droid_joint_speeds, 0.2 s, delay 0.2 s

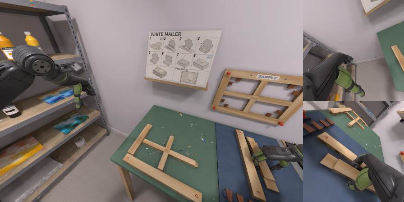R joints 66 76 -87 50 138 -76 -105, 396 -565 30, 1 1 -100, 41 91 1, 48, tips 15 15 124, 24 79 126, 6 77 125, -10 40 66, -21 39 59. L joints 94 64 -61 102 76 -91 35, 502 329 338, 1 0 -100, -100 0 -1, 96, tips 15 12 123, 21 -106 124, 4 -106 125, -13 -107 122, -28 -104 102. Torso joints 400. Base. Camera 110 3 590, 84 4 -54, 5 -100 0

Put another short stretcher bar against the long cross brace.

[0.00, 0.00, 0.00, -0.01, 0.00, 0.00, 0.00, 0.65, 0.000, 0.011, 0.000, 0.000, -0.021, 0.000, 0.000, -0.017, -0.001, 0.000, 0.000, 0.000, 0.000, 0.000, 0.000, 0.00, 0.00, 0.00, 0.00, 0.00, 0.00, 0.00, 0.00, 0.000, 0.000, 0.000, 0.000, 0.000, 0.000, 0.000, 0.000, 0.000, 0.000, 0.000, 0.000, 0.000, 0.000, 0.000, 0.000, 0.000, 0.000, 0.00]
